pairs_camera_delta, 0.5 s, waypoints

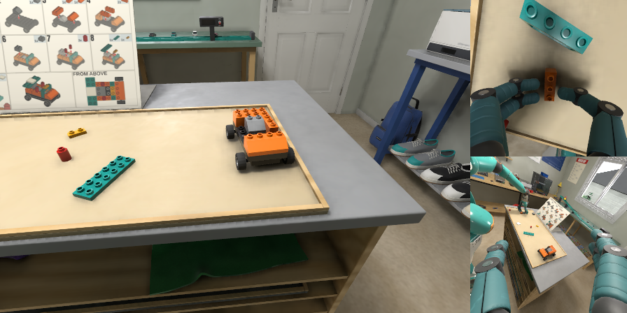R 257 -178 -39, -82 -12 57, 40 -82 41, 126, tips 0 -75 146, 12 74 147, -12 74 147. L -565 14 355, 0 82 57, 87 -29 41, 24, tips 0 21 129, 12 -20 131, -12 -20 131. Base. Head 5 35. Camera 239, 0 -81 -58

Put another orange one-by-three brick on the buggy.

L: position x=+0 y=+0 z=+0 grip=-12 thumb thumb_x=+0 thumb_y=-2 thumb_z=+0 index index_x=+0 index_y=+10 index_z=+0 middle middle_x=+0 middle_y=+10 middle_z=+0 | base forward=+0 left=+0 turn_left=+0.0
